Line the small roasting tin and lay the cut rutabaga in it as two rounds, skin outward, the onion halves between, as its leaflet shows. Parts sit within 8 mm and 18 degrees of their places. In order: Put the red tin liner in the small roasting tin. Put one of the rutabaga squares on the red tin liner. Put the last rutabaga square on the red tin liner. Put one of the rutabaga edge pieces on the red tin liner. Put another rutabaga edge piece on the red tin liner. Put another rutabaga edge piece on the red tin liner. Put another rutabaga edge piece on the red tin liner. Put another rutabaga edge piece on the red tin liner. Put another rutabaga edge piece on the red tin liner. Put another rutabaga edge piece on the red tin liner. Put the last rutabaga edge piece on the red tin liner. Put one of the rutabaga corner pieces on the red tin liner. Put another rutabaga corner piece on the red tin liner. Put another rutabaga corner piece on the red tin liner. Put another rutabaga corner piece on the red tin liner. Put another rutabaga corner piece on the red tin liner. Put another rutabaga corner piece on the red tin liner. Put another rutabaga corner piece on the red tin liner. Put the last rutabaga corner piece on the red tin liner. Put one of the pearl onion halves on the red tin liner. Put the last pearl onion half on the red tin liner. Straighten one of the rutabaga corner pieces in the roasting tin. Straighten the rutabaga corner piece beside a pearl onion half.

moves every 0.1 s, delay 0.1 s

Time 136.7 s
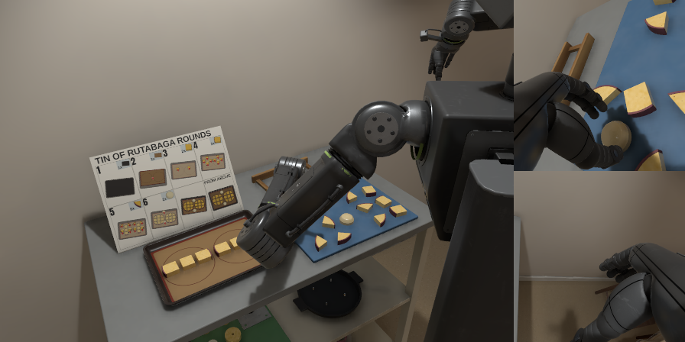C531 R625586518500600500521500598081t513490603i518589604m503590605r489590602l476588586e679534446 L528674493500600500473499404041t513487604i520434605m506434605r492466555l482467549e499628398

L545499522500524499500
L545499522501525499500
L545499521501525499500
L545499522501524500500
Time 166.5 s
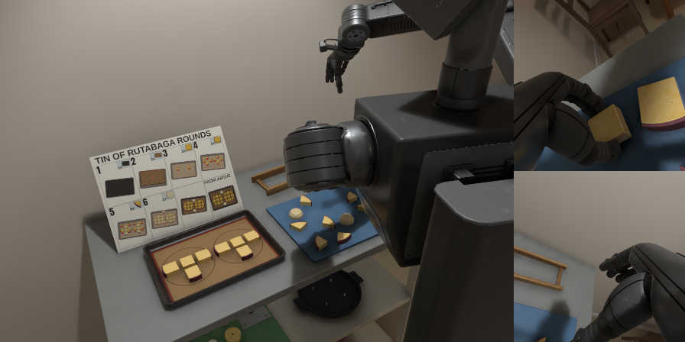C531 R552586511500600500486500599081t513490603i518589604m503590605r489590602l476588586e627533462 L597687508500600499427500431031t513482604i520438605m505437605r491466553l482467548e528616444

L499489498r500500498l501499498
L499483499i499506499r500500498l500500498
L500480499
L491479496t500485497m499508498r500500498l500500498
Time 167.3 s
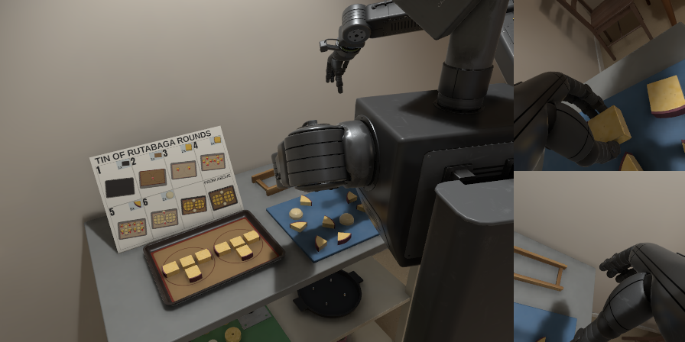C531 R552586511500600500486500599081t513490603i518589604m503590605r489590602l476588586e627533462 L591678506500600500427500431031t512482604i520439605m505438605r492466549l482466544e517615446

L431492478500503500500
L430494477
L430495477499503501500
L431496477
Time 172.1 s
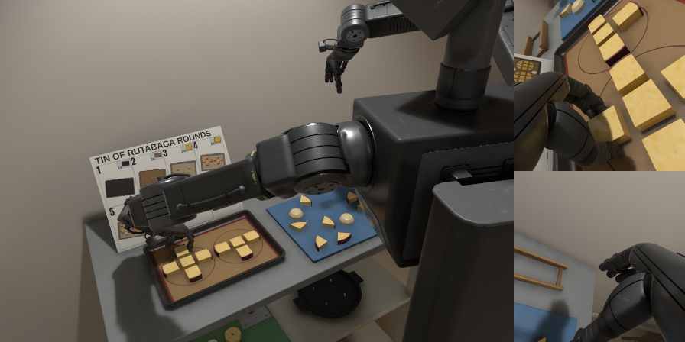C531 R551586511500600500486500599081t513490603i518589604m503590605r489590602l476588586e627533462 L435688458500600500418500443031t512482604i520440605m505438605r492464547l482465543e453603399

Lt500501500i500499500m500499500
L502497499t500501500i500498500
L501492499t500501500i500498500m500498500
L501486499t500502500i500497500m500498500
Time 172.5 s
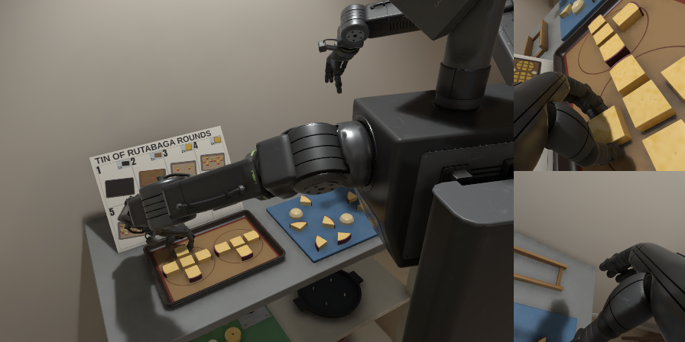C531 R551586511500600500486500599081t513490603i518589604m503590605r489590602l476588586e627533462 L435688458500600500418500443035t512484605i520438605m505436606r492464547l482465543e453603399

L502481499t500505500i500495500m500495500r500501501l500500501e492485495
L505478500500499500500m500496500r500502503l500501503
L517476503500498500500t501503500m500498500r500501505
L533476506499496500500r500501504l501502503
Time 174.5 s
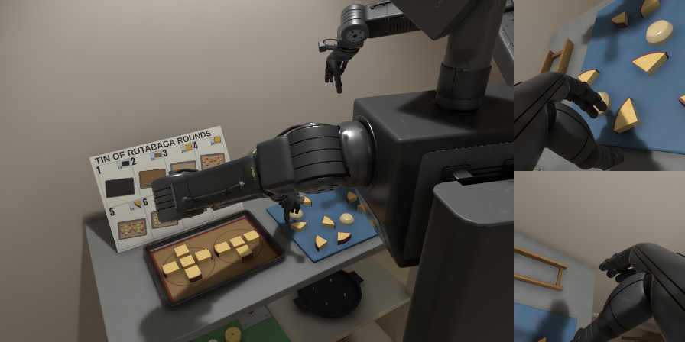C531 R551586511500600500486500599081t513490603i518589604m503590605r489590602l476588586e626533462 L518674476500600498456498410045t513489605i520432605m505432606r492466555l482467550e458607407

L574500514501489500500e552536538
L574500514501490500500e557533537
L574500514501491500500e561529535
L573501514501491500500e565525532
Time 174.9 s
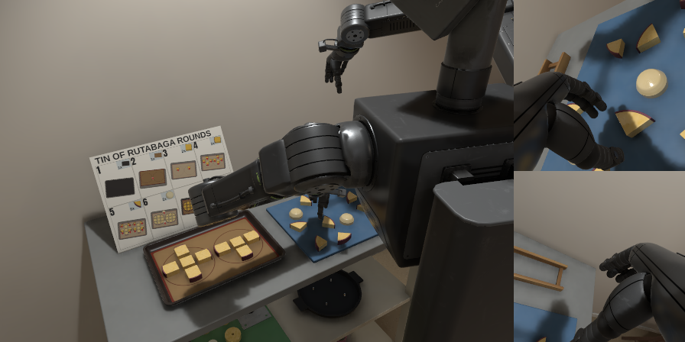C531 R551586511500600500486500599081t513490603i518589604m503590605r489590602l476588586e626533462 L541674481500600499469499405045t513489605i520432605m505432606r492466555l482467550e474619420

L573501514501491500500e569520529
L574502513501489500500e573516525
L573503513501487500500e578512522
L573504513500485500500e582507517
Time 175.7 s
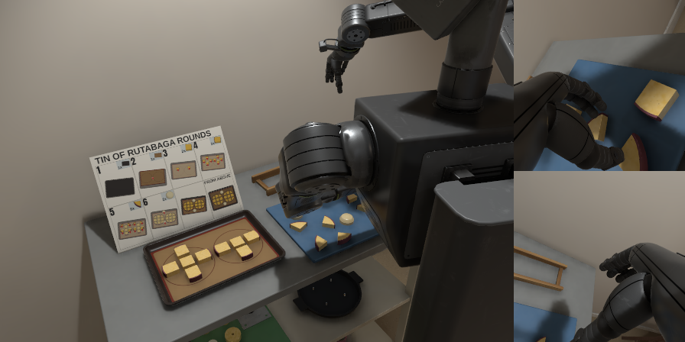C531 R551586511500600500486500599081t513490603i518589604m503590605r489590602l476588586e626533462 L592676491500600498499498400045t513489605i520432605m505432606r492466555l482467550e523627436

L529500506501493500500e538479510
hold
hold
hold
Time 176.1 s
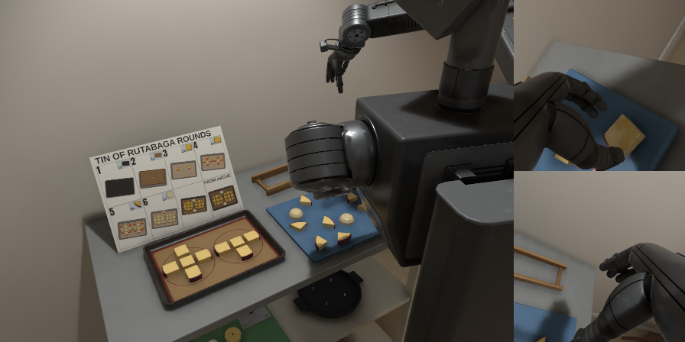C531 R552586511500600500486500599081t513490603i518589604m503590605r489590602l476588586e626533462 L605677494500600499509499400045t513489605i520432605m505432606r492466555l482467550e538620440

L499500499
hold
hold
L499510499501500500500t500502500i500498500m500499500
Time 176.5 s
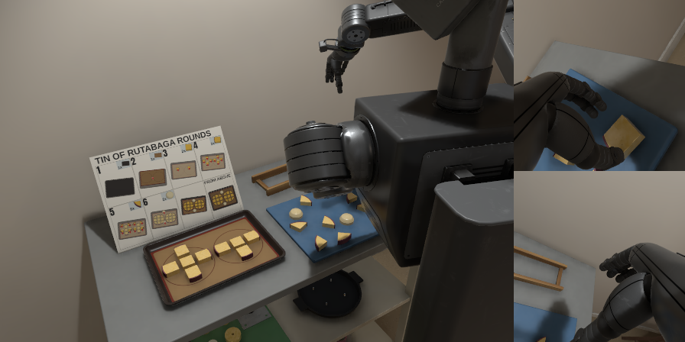C531 R551586511500600500486500599081t513490603i518589604m503590605r489590602l476588586e626533462 L605677494500600499509499400045t513489605i520432605m505432606r492466555l482467550e538619440

L498521500
L498527499
L498525499
L499516498
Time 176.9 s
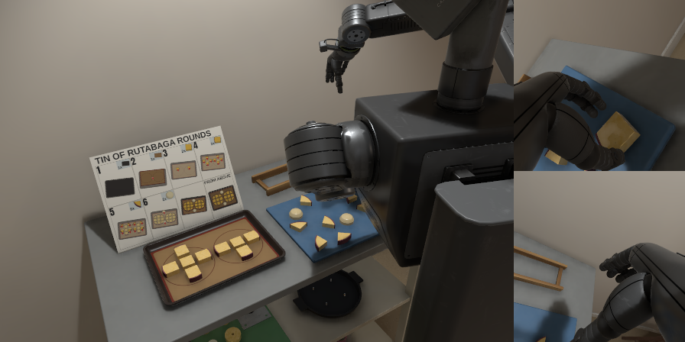C531 R552586511500600500486500599081t513490603i518589604m503590605r489590602l476588586e626533462 L605682494500600500509500400047t513491605i520431605m505431606r492466555l482467550e540621438

hold
hold
hold
hold
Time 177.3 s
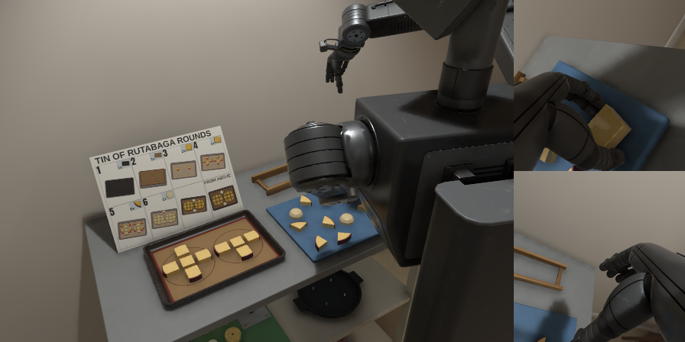C531 R552586511500600500486500599081t513490603i518589604m503590605r489590602l476588586e626533462 L605687494500600500509500400048t513491605i520430605m505431606r492466555l482467550e541622437

hold
hold
L498499499
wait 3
L499499499
hold
hold
Lt500495500i500505500m500506500
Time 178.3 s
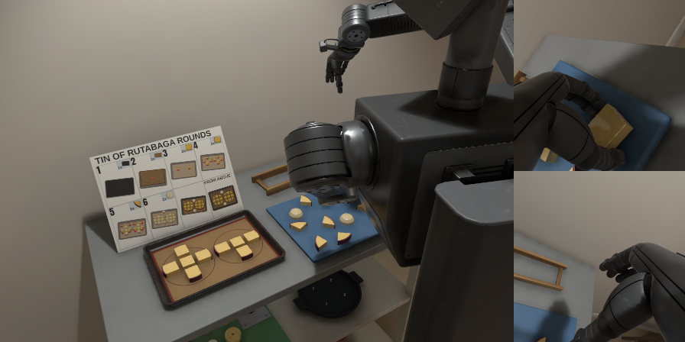C531 R552586511500600500486500599081t513490603i518589604m503590605r489590602l476588586e626533462 L604687494500600500509500400048t513491605i520430605m505431606r492466555l482467550e541622437

Lt500489500i500511500m500512500
Lt500491500i500509500m500508500
Lt500494499i500502500m500502499r500500499
Lt501490498i499504499m500503498r500500498l500500498
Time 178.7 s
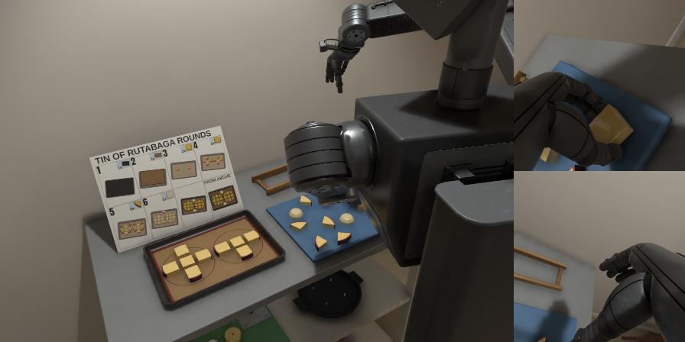C531 R552586511500600500486500599081t513490603i518589604m503590605r489590602l476588586e626533462 L604687494500600500509500400034t512485605i520438606m505439606r492466555l482467550e541622437

Lt501484496i499506498m500506497r500500497l501500498
Lt501486497i499508498
Lt501486497i499509498m500508498r500500498l501500498
L499496499r500500498
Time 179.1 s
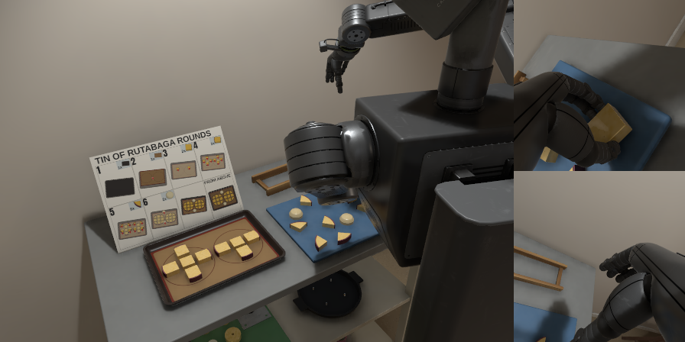C531 R552586511500600500486500599081t513490603i518589604m503590605r489590602l476588586e626533462 L604687494500600500509500400031t512482604i520437605m505439605r492466553l483467548e541622437

L499489499r500500498l500500498
L499483499r500500498l500500498
L499480499
L490479498500502500500r500500498l500500498
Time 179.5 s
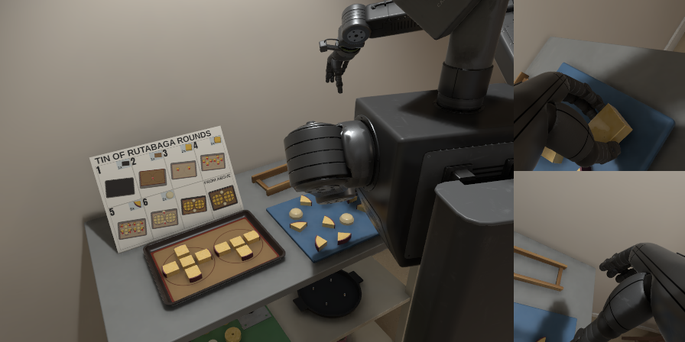C531 R552586511500600500486500599081t513490603i518589604m503590605r489590602l476588586e626533462 L604683494500600500509500400031t512482604i520438605m505440605r492466550l482467545e540622438

L475479496500504500500e463497511
L456481494500509500500
L441485492500515500500t502486497r500499499l500499499
L431489491500519500500
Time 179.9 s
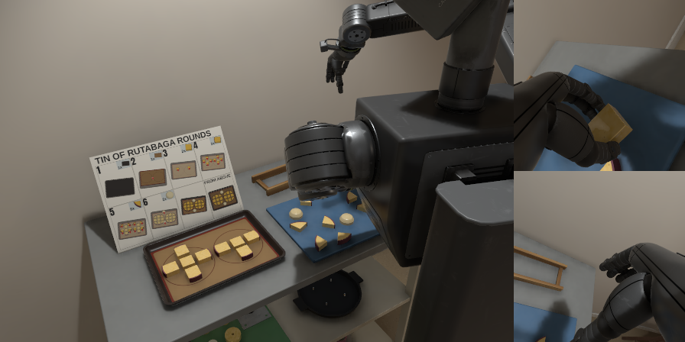C531 R552586511500600500486500599081t513490603i518589604m503590605r489590602l476588586e627533462 L596677493500600501503501400031t512482604i520438605m505440605r492467549l482467544e529621441

L427491490500521500500e412489494
L426493489499522500500e414483489
L426495489499521500500m500506498r499499499l500499499e418478484
L426497489499521500500e424475479
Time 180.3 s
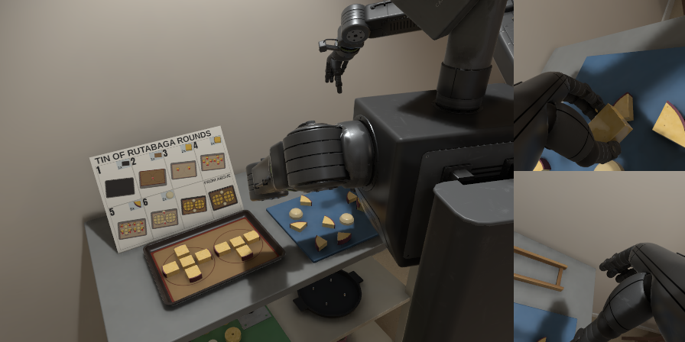C531 R551586511500600500486500599081t513490603i518589604m503590605r489590602l476588586e627533462 L572674490500600501480501402031t513482604i520438605m505440605r492466548l482466543e501619439

L426497490499520500500e430471475
L426498490499520500500e436468472
L426498490500520500500e442465471
L426499490500520500500e449463471
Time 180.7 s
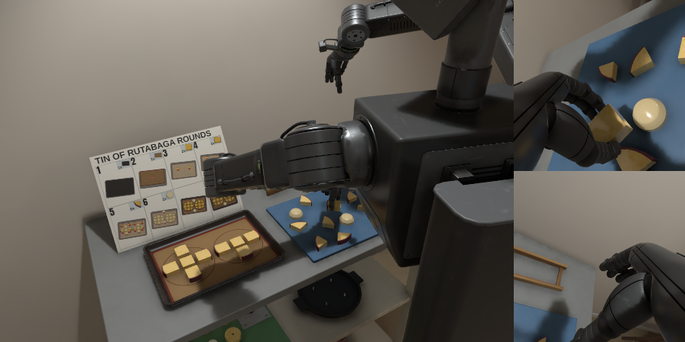C531 R551586511500600500486500599081t513490603i518589604m503590605r489590602l476588586e627533462 L548674487500600500458500409031t513482604i520438605m505440605r491465547l482465543e477610432

L427499489500520500500e456459474
L427500489499520500500e464456478
L427501490499520500500e471455482
L426501491499519500500e478460485
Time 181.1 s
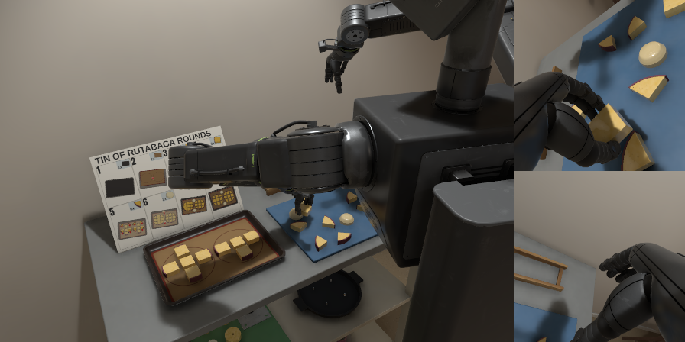C531 R551586511500600500486500599081t513490603i518589604m503590605r489590602l476588586e627533462 L527674484500600500440500420031t513482604i520438605m505440605r491465547l482465543e461598422

L427502493500518500500
L428503493501518500500
L429506492501518500500
L430509491501519499500
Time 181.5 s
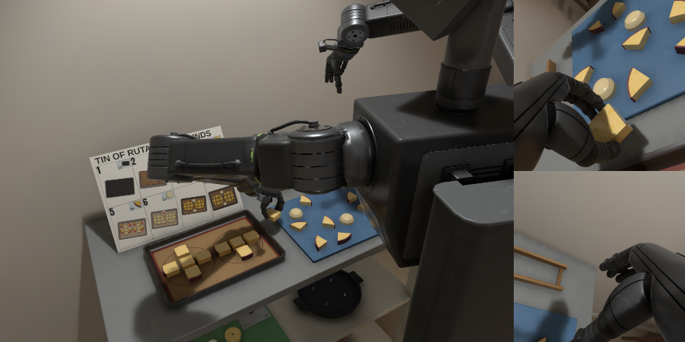C531 R551586511500600500486500599081t513490603i518589604m503590605r489590602l476588586e627533462 L500675481500600499423499437031t513482604i520438605m505440605r491465547l482465543e454588415

L430512490501519499500
L436513491500518499500e504516498
L446512492500516500500e506512505
L462508494500512501500
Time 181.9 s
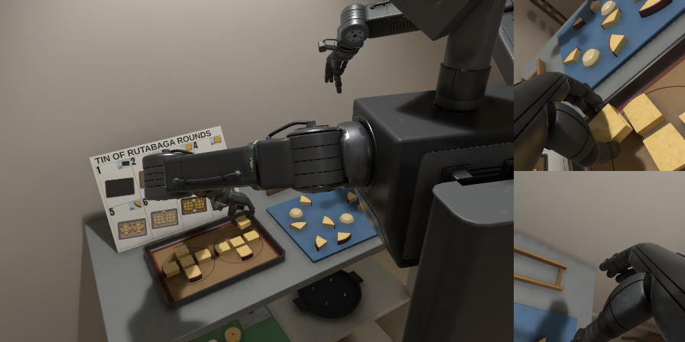C531 R551586511500600500486500599081t513490603i518589604m503590605r489590602l476588586e627533462 L478679478501600499411501454031t513482604i520438605m505440605r491465547l482465543e453594408

L479505496t500486497i500508499m499506499r500499499
hold
hold
hold
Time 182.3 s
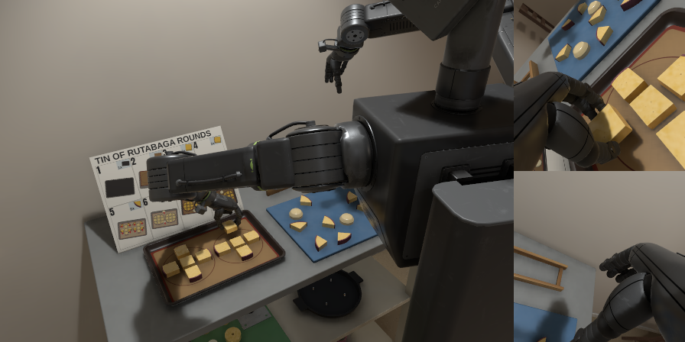C531 R551586511500600500486500599081t513490603i518589604m503590605r489590602l476588586e627534462 L470681477501600500408500461031t512482604i520438605m505440605r491464547l482465542e454596410

hold
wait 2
L502499500
hold
hold
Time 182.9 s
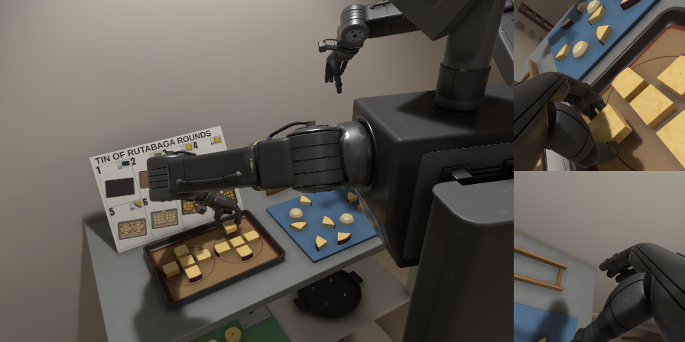C531 R551586511500600500486500599081t513490603i518589604m503590605r489590602l476588586e627534462 L470681477500600499408500461031t512482604i520438605m505440605r491464547l482465542e454596410

L502498499
Lt503486497m500507498
hold
hold
L501507498501501500500
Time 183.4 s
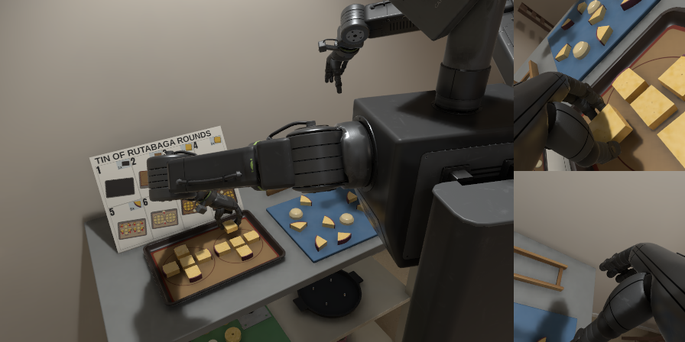C531 R551586511500600500486500599081t513490603i518589604m503590605r489590602l476588586e627534462 L470681477500600500408500461031t513482604i520438605m505440605r491464547l482465542e454596410

L501515498
L502520498
L502519499
L501513499
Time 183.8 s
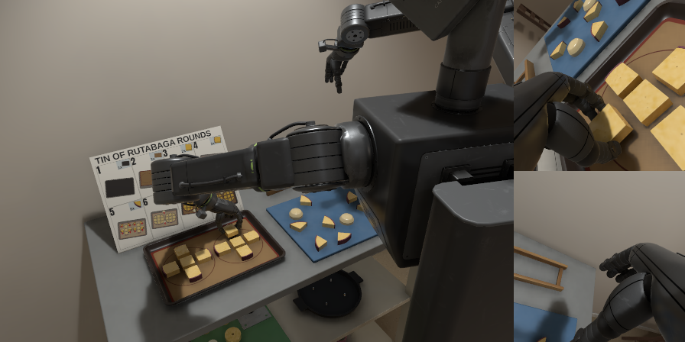C531 R551586511500600500486500599081t513490603i518589604m503590605r489590602l476588586e627534462 L470686477501600500407501462031t513482604i520438605m505440605r491464547l482465542e455598411

hold
hold
hold
L501498499t501489498i499506499m500505499
Lt500496500i500502500m500502500
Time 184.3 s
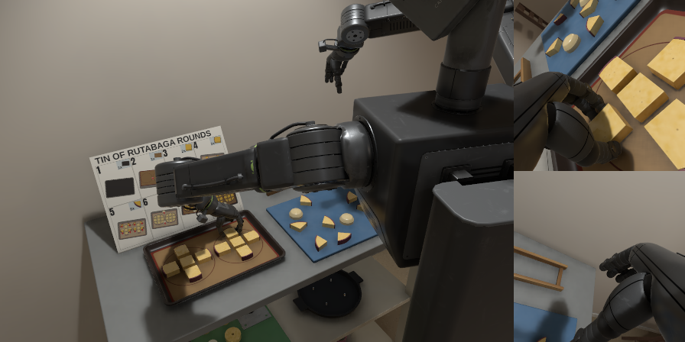C531 R551586511500600500486500599081t513490603i518589604m503590605r489590602l476588586e627533462 L470688477500600500407500462031t513483604i520438605m505440605r491464547l482465542e457601412

Lt500501500i500499500m500499500
L501497499t500501500i500499500m500499500
L501492499t500501500i500498500m500498500
L501487499t500502500i500498500m500498500
L502482499t500505500i500495500m500494500r500501501l500500501
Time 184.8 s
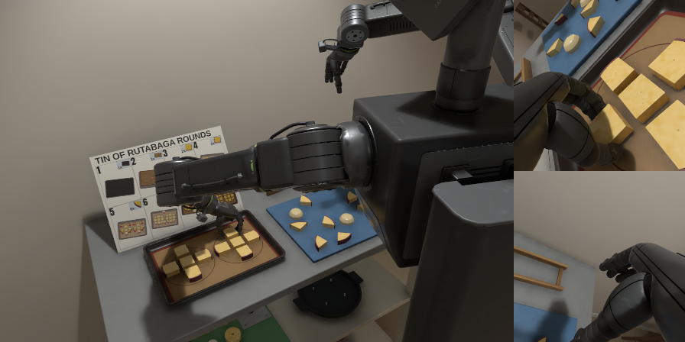C531 R551586511500600500486500599081t513490603i518589604m503590605r489590602l476588586e627534462 L470688477500600500407500462035t513485605i520436605m505438606r491464547l482465542e456600412

L504479499l500501503
L515476500t500503500i500498500r500500504l500502505
L528474501r500501503l500501503e493482497
L546477502r500501506
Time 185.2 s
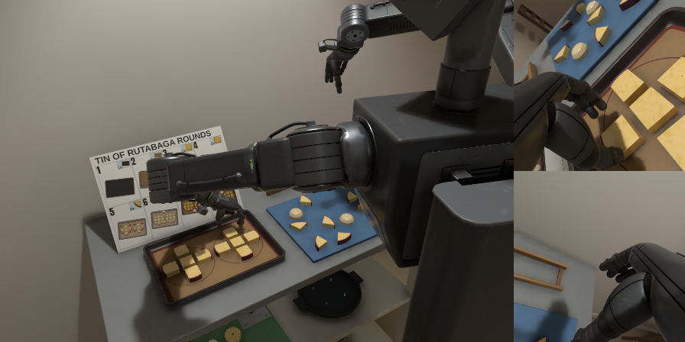C531 R551586511500600500486500599081t513490603i518589604m503590605r489590602l476588586e627534462 L472681477500600500407500462045t513489605i520432605m505432606r491465549l481467546e454597409

L559482504500499500500l501500501
L568487504
L572490504500498500500r500500502
L573493505l500500501e511496524
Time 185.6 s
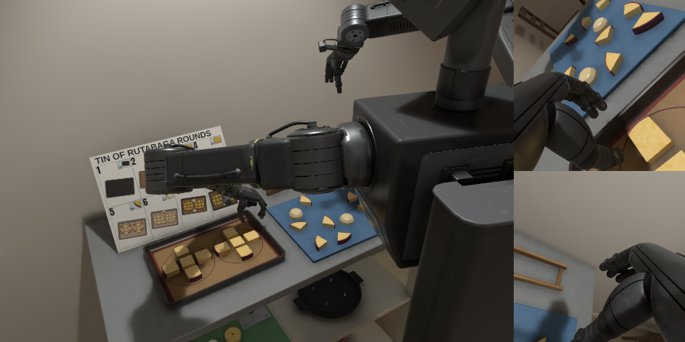C531 R551586511500600500486500599081t513490603i518589604m503590605r489590602l476588586e627534462 L491675479499600500408499461045t513490605i520432605m505432606r492466554l482467547e453592411

L573495504500498500500l500500501e515496530
L573496504l500500501e519495535
L573496504500498499500l500500501e523496538
L573497504l500500501e528495541
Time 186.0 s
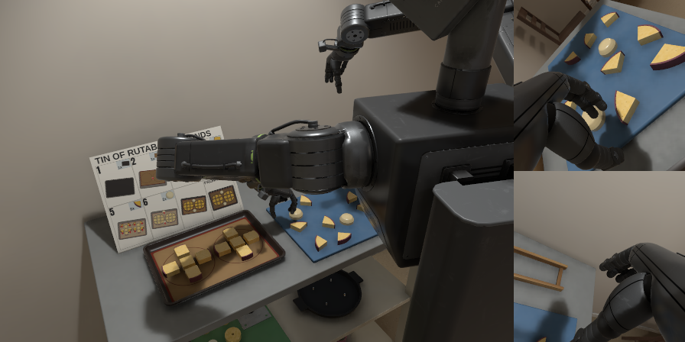C531 R551586511500600500486500599081t513490603i518589604m503590605r489590602l476588586e627533462 L514674481499600500409499459045t513490605i520432605m505432606r492466555l482467548e457591419

L572498504500498499500l500500501e532497541
L572499504
L573500503500498500500
L573500504501498500500l501500501
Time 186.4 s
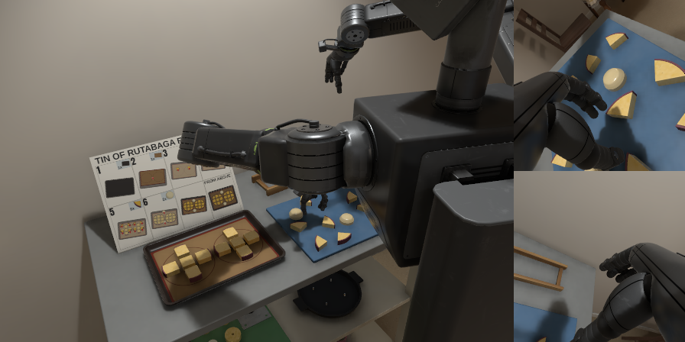C531 R551586511500600500486500599081t513490603i518589604m503590605r489590602l476588586e626533462 L538674483500600500409499458045t513490605i520432605m505432606r492466555l482467549e467589433

L573501503501498500500
L572502504501498499500
L572504504500498499500
L571505504500498499500e553521520
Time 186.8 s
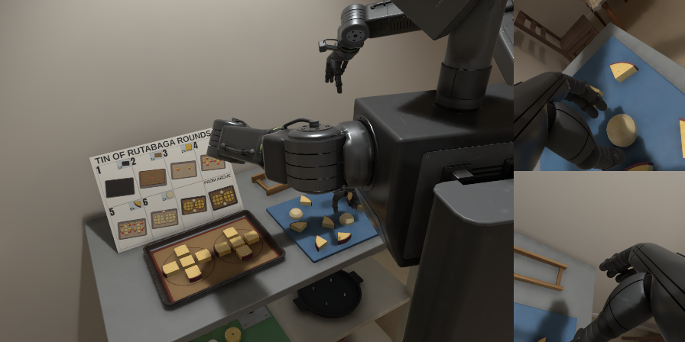C531 R551586511500600500486500599081t513490603i518589604m503590605r489590602l476588586e626533462 L562674484499600500410499456045t513490605i520432605m505432606r492466555l482467550e481594443

L569506503500498500500e555519517
L560505503501498500500e550516513
L547504502501498500500e541513508
L529503501e526508504
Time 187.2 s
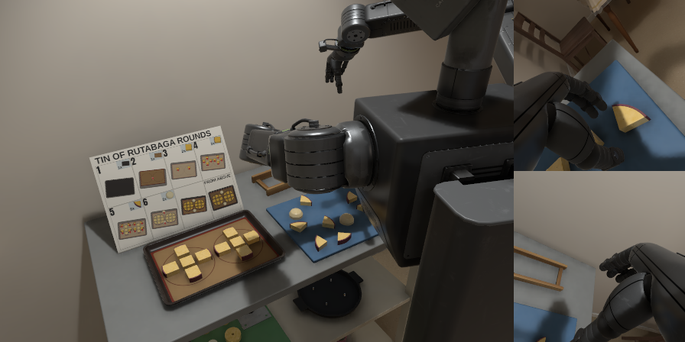C531 R551586511500600500486500599081t513490603i518589604m503590605r489590602l476588586e626533462 L583676486499600500411499455045t513490605i520432605m505432606r492466555l482467550e499600449

hold
hold
hold
hold
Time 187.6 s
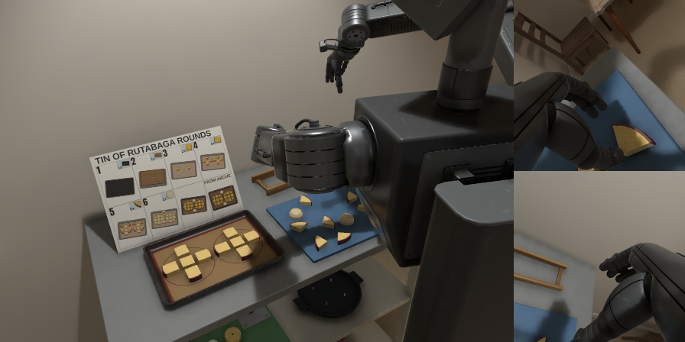C531 R551586511500600500486500599081t513490603i518589604m503590605r489590602l476588586e626533462 L589677486500600500411500454045t513490605i520432605m505432606r492466555l482467550e505602450

hold
hold
hold
L499500498
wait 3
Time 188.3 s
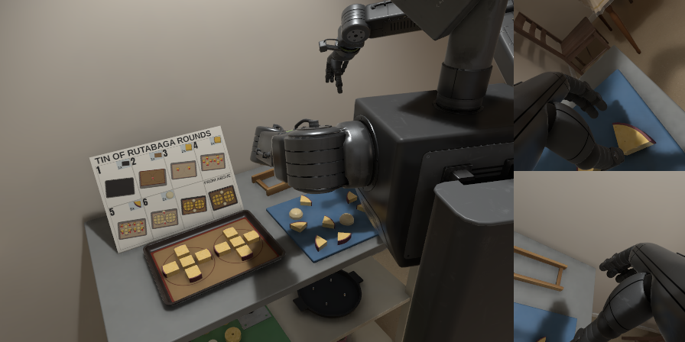C531 R551586511500600500486500599081t513490603i518589604m503590605r489590602l476588586e627533462 L588677486500600500411500454045t513490605i520432605m505432606r492466555l482467550e505602450

hold
L500509499
L500518500
L500524499
L499523499
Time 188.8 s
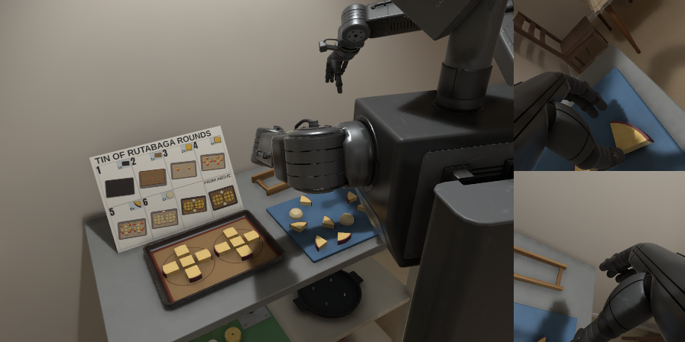C531 R551586511500600500486500599081t513490603i518589604m503590605r489590602l476588586e627533462 L588680486500600500411500454045t513490605i520432605m505432606r492466555l482467550e506603450

L500515499
L500508499
hold
hold
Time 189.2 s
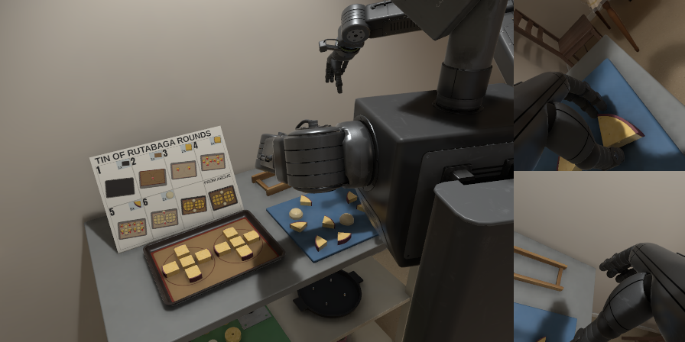C531 R551586511500600500486500599081t513490603i518589604m503590605r489590602l476588586e626533462 L588686486500600500411500454045t513490605i520432605m505432606r492466555l482467550e508607449

hold
Lt500497500i499503500m500504500
Lt500492500i499509500m500509500
Lt500494500i500507500m500506500
Lt500494499i500503500m500503499l500500499
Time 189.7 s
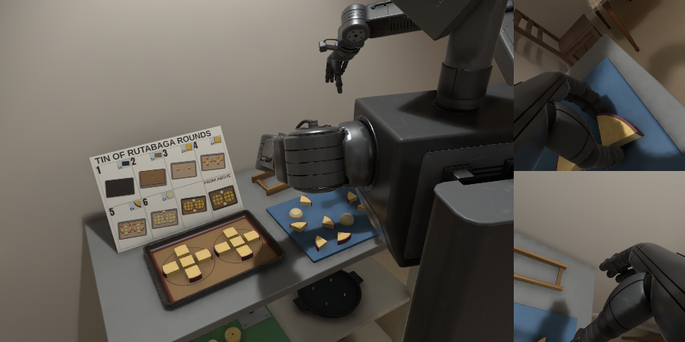C531 R551586511500600500486500599081t513490603i518589604m503590605r489590602l476588586e626533462 L588686486500600500411500454042t513488605i520434605m505434606r492466555l482467550e508607449

Lt501490498i500504499m500503498r500500498l500500498
Lt501488498i499505499m500504498
Lt501490498i499507499r500500497l500500498
Lt501490498i499509498m500504499l501500498
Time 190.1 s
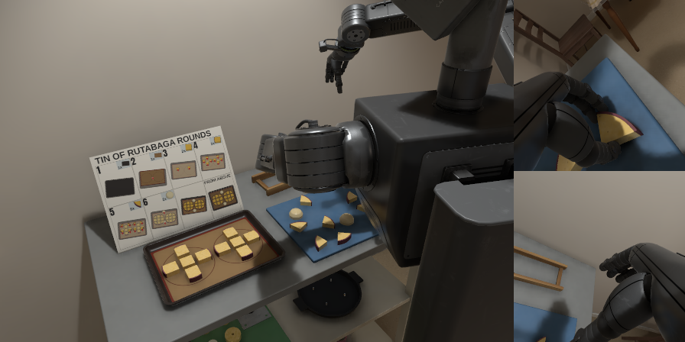C531 R551586511500600500486500599081t513490603i518589604m503590605r489590602l476588586e626533462 L588686486500600500411500454031t513482604i520437606m505440605r492466554l482467549e508607449

L500498499t501490498i499510498r500500498
L500492499m500503500r500500498l501500498
L500486498r500500498l500500498
L499481498
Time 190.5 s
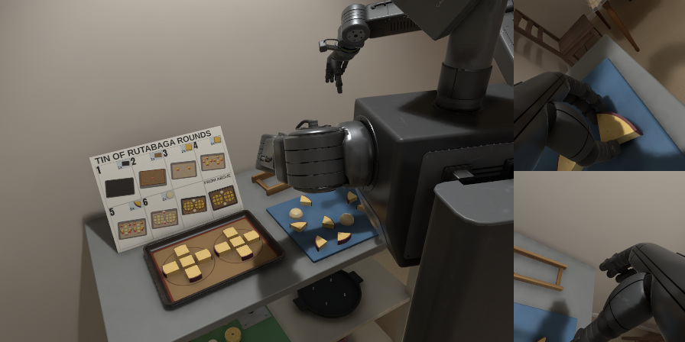C531 R551586511500600500486500599081t513490603i518589604m503590605r489590602l476588586e627533462 L588686486500600500411500454029t513481604i520437605m505443604r492466551l483467546e508607449

L496479497t501489498m500501500r500500498l500500498
L483479495500499499500
L466481491499498500500e463485495
L449484487499497499500e450486488
